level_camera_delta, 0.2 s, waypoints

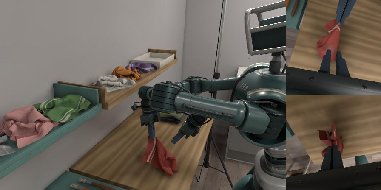R 48 548 976, 13 99 -6, 40 1 92, 2. L 149 541 930, -53 82 23, 40 0 92, 13. Base. Camera 1509, 0 33 94, 100 -1 0

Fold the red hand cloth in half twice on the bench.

R500500500500500500498 L501495499500500500508 B500500500
